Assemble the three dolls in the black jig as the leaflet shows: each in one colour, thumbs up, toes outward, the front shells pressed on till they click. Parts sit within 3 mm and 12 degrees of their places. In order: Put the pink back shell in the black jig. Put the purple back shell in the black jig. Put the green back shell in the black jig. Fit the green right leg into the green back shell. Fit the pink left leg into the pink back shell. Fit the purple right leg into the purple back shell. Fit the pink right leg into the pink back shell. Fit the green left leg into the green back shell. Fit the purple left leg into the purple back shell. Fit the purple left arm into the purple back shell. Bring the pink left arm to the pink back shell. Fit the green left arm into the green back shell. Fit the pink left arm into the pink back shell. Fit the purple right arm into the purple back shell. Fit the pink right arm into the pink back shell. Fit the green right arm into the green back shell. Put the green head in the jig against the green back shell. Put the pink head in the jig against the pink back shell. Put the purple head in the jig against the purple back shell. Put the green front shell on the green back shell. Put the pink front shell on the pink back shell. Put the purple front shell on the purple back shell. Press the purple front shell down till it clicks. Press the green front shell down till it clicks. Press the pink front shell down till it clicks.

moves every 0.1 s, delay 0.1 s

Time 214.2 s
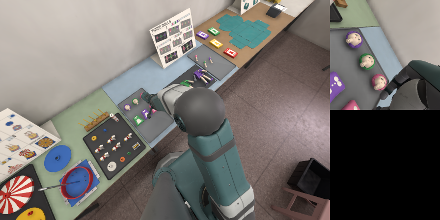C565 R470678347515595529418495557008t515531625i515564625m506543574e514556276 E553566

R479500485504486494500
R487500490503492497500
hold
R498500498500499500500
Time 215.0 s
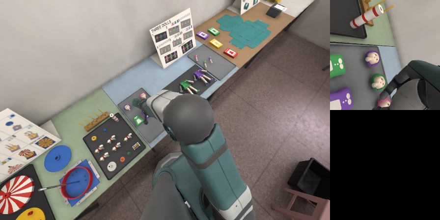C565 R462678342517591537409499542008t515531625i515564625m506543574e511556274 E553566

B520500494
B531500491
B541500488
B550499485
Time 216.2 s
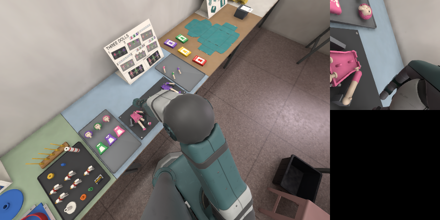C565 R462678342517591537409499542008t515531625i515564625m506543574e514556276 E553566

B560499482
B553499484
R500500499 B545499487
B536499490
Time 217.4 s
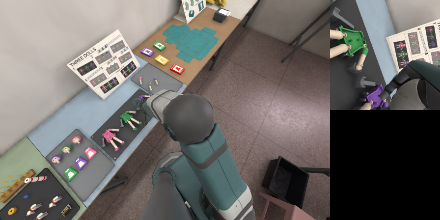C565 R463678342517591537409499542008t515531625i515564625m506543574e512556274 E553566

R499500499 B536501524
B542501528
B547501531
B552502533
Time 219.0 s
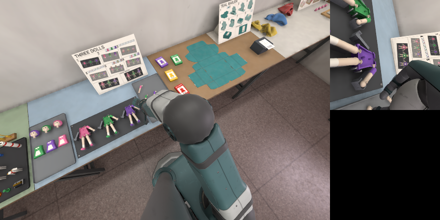C565 R462678342516591537409499542008t515531625i515564625m506543574e513556276 E553566

B577504548
B575503546
B572503543
B569503543
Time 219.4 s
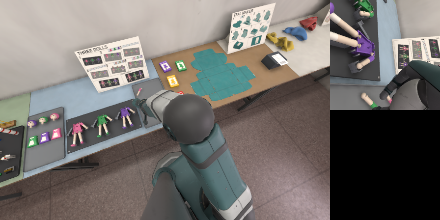C565 R462678342517591537409499542008t515531625i515564625m506543574e513556275 E553566

B566503542
B562503538
B558502536
B553502532
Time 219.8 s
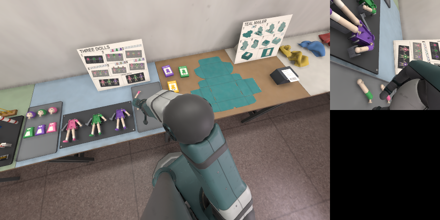C565 R462678342516591537409499542008t515531625i515564625m506543574e512556275 E553566

B549502529
B543502527
B538501522
B531501518
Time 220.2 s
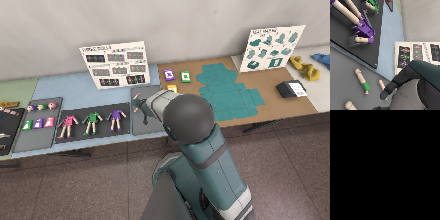C565 R462678342516591537409499542008t515531625i515564625m506543574e512556274 E553566

R501500500 B525501515
B519501512
B513501508
R500499500 B507500504
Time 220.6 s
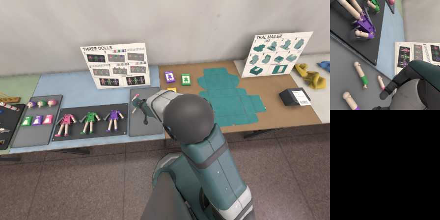C565 R462678342517591537409499542008t515531625i515564625m506543574e511556274 E553566

hold
hold
hold
hold
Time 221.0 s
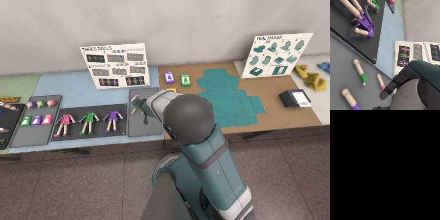C565 R462678342517591537409499542008t515531625i515564625m506543574e511556274 E553566

hold
hold
hold
hold
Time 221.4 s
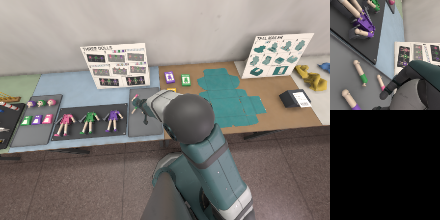C565 R462678342517591537409499542008t515531625i515564625m506543574e511556274 E553566

R499509499499500500500t500497500i500502500
R498519498
R497528498499501500500t500498500
R497531498499501501500
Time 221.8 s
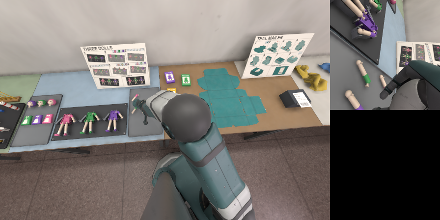C565 R462683341517592536409500542011t515528625i515565625m506543574e509560276 E553566

R498529498
R500524499500500500500
R500516499
R500510500
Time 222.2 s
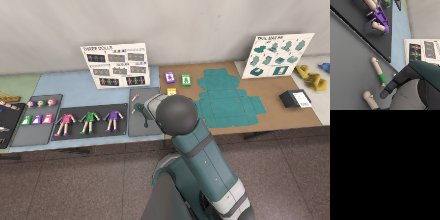C565 R461694341517592535410500543011t515528625i515565625m506543574e506567280 E553566

R500504500500500500500
hold
R500501499
R500501499
Rt500505500i500496500
hold
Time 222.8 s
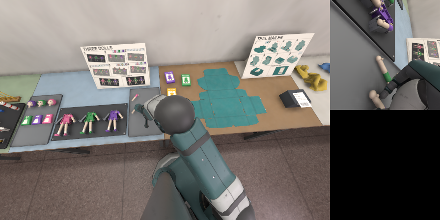C565 R461695341517592535410500543011t515529624i515565625m506543574e505568280 E553566

Rt500506500i500495500
Rt501505500i501495500
Rt501505500i501495500
Rt501501500i501497500
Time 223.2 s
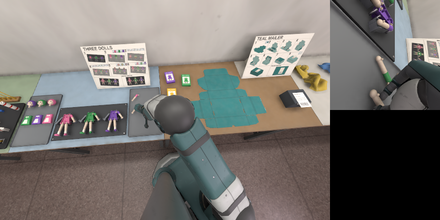C565 R461695341516592535410500543003t515534625i515562626m506543574e505568280 E553566

Rt501504498i501495498m500500499
Rt501507497i501492497m500500497
hold
Rt500507498m500500497
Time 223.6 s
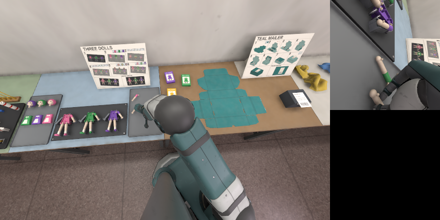C565 R461695341516592535410500543002t515535624i516560625m506544572e505568280 E553566

Rm500500497
R501499500m500500497
R501495500m500500497
R500485500t501506499m500500497
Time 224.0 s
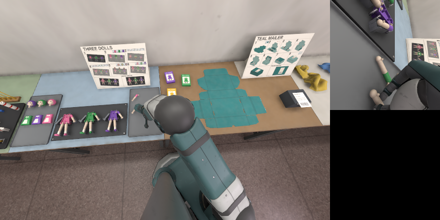C565 R461695341517592535410500543002t515535624i516560625m506544569e506567280 E553566

R499476501t501504499i501496499
R496470506t501505499m500500499
R492469514
R486471525m500500501
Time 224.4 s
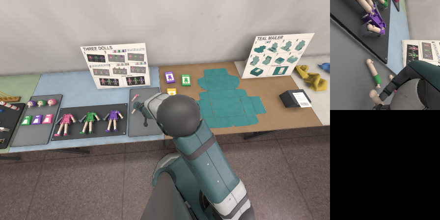C565 R460685342517592535410500543002t515535624i516560625m506544567e508561277 E553566

R480475533499500499500
R478478538
R478481537
R483485529500500500500
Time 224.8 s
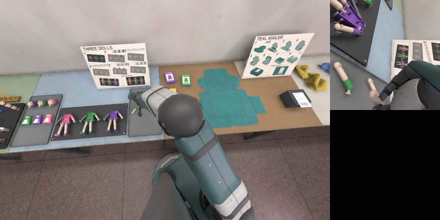C565 R452676356518592534410502543002t515535624i516560625m506544567e508564279 E553566

R489490519t500506499i500494499
R494494510t500505499i500495499
hold
hold
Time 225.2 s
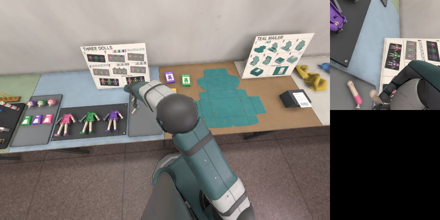C565 R448672363518592534410502543002t515535625i515560626m506544567e507566280 E553566

hold
B497500500
B489500499
B478500499
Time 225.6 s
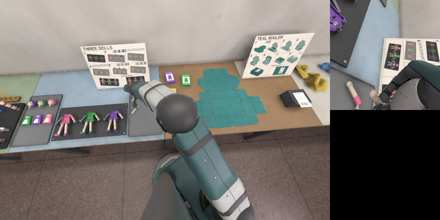C565 R448672363518592534410502543002t515535625i515560626m506544567e506566280 E553566

B465500499
B454500499
B445500498
B438500497
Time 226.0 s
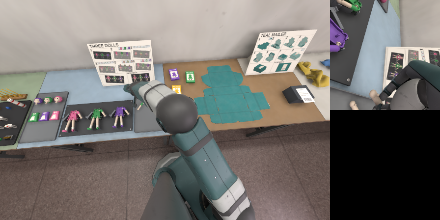C565 R448672363518592534410502543002t515535625i515560626m506544567e509566282 E553566

B433500496
B431500496
R501500500500500500500 B431500496
B432500496
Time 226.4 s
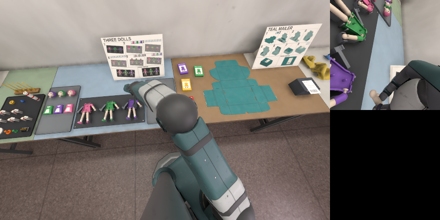C565 R448672363518592535410502543002t515535625i515560626m506544567e507566280 E553566

B437500496
B445500496
B454500497
B464500498
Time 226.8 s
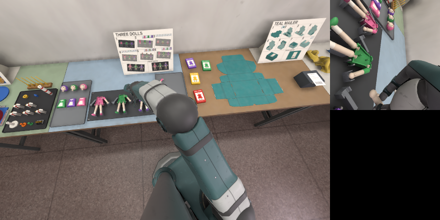C565 R448672363518592535410502543002t515535625i515560626m506544567e507566280 E553566

B476500499
B488500499
hold
hold
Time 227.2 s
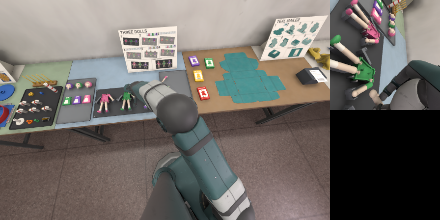C565 R448672363518592535410502543002t515535625i515560626m506544567e507566280 E553566

hold
hold
R505504503501501500500
R510510508501502501500
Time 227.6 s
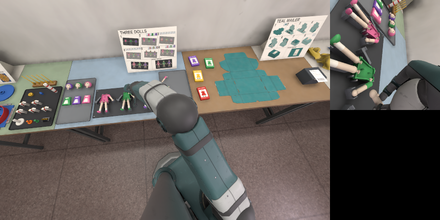C565 R449672363518592535410501544002t515535625i515560626m506544567e507567281 E553566

R514517511502503501500
R514522511
R511524507501502500500
R506522504
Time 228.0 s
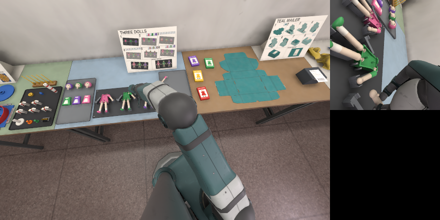C565 R454681367519592536411500546002t515535625i515560626m506544567e508572284 E553566

R502517502
R501512500501500500500
R500506500
hold
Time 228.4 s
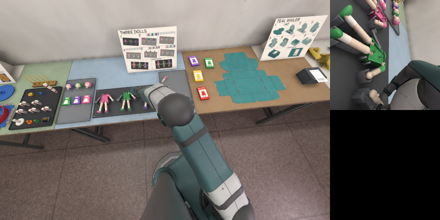C565 R454686368519591536412499547002t515535625i515560626m506544567e507575286 E553566

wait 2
R500501500
R500502500
R500504500
R500505499
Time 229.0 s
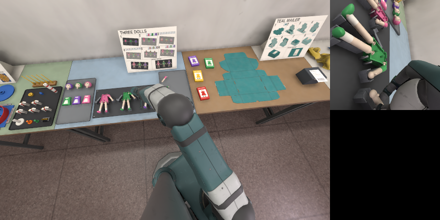C565 R454687368519591536412499547002t515535625i515560626m506544567e507576286 E553566

R500505499
R500504500
R500502500500500500500
hold
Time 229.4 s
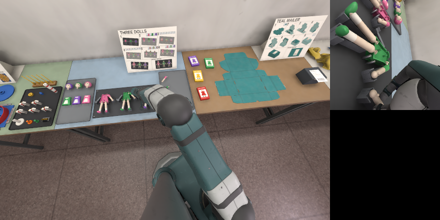C565 R454689368519591536412499547002t515535625i515560626m506544567e506577287 E553566

hold
Rt500502499i500497499
Rt501500500i500499500
Rt500498500i500502500
Rt500496500i499504500
hold
Rt500497500i500502500m500500501
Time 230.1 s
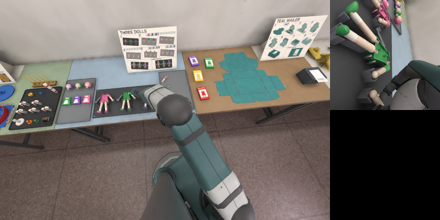C565 R454689368519591536412499547007t514532625i515563626m506544568e506577287 E553566

Rm500500502
Ri500499500m500500502
Rt501500500m500500502
Rm500500502
R500497500m500500502
R500494500m500500502
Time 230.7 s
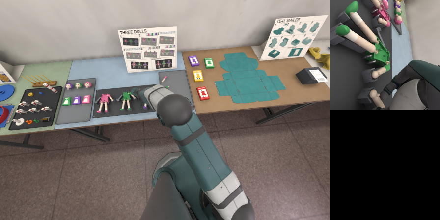C565 R454689368519591536412499547008t515530625i515563626m506544571e506577287 E553566

R500487500m500500502
R500477501m500500502
R496473506m500500502
R491477516
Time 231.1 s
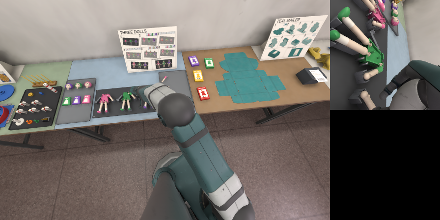C565 R453681369518591536412499547008t515530625i515563626m506544573e507572285 E553566

R487486522499500499500
R486496522
R489500516
hold
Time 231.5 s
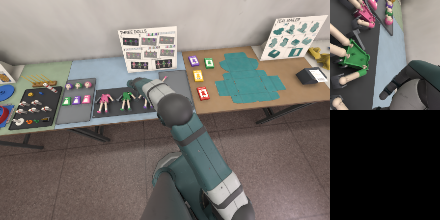C565 R448678377519592535412501547008t515530625i515563626m506544574e506578287 E553566

hold
hold
hold
B503500499
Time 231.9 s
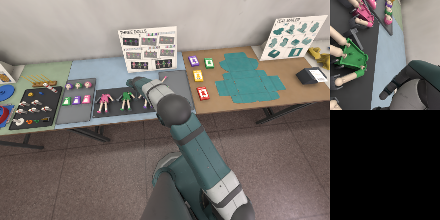C565 R448678377519591536412500547008t515530625i515563626m506544574e506579287 E553566

B514500497
B529500494
B544500490
B555499488
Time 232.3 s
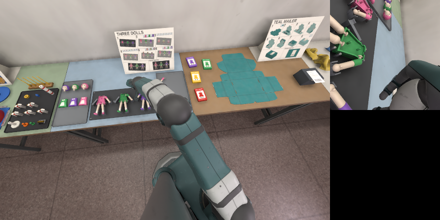C565 R448678377519591536412500547008t515530625i515563626m506544574e506579288 E553566

B561499486
B562499487
B558499488
B550500490
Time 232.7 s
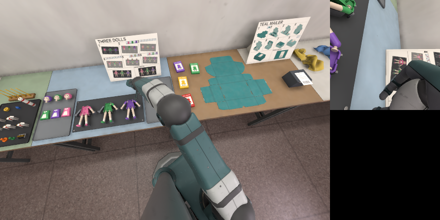C565 R448678377519592535412500547008t515530625i515563626m506544574e506579287 E553566

B538500493
B522500495
hold
R499499499
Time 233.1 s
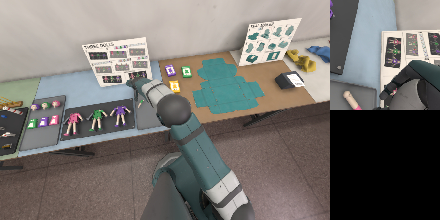C565 R448678377519592535412500547008t515530625i515563626m506544574e505579287 E553566

hold
hold
hold
hold
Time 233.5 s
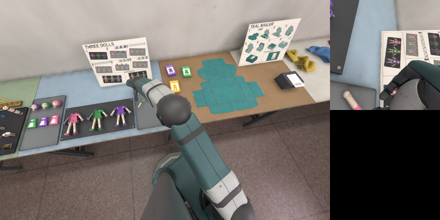C565 R448678377519591536412500547008t515530625i515563626m506544574e506579287 E553566

R499509499t500498500i500502500
R499519500
R498528500
R498530500
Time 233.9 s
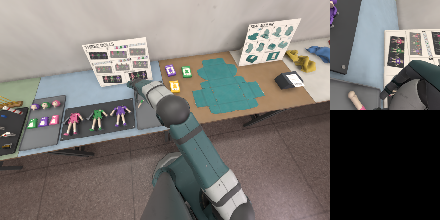C565 R448684377519592535412500547011t515528625i515565626m506544574e505583289 E553566

R499528499
R500524499
R499516500
R500511500
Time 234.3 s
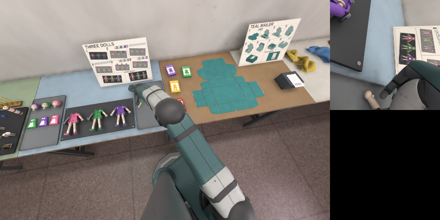C565 R447694377519592535411500547011t515528625i515565626m506544574e504590290 E553566

hold
hold
hold
Rt500507500i500493500
R500501499500500500500
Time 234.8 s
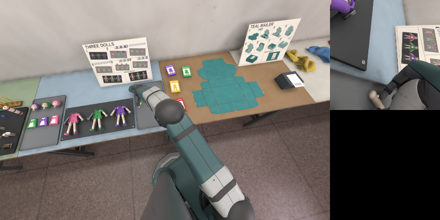C565 R447695377519591536411500547010t515529625i515564626m506544574e503591291 E553566

Ri501492500
Rt500506499i501491499
Rt500503499i501494498
Rt501507498i502490497m500500498
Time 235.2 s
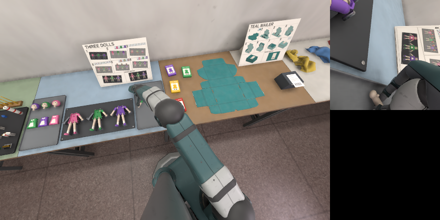C565 R447695377519591536411500547003t515534625i515559627m506544574e503591291 E553566

Rm500500497
R501501500t501509497m500500497
Rm500500497
R501497500
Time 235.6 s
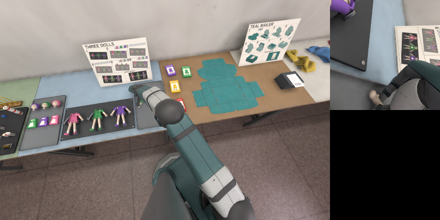C565 R447695377519591536411500547002t515534624i516559626m507544571e503591291 E553566

R501492500t501508498m500500497
R501479501t501507498m500500497
R504467501t501505499i501493498m500500497
R511457505500502500500
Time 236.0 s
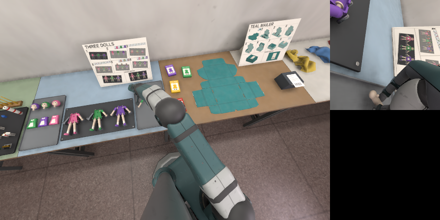C565 R448688377519591536412500547003t515534624i516559626m507544567e505585289 E553566

R519456508500503500500m499500500
R521463509500503500500t500507498i500494498m500500501
R517474507500502499500
R511487505
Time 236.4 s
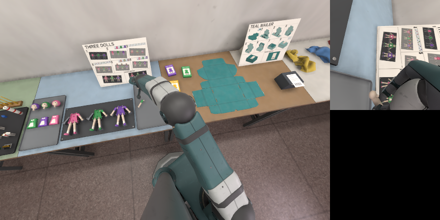C565 R455673380520591536413500550003t515534625i516559626m506544567e509575288 E553566

hold
hold
hold
B499500499
B493500492
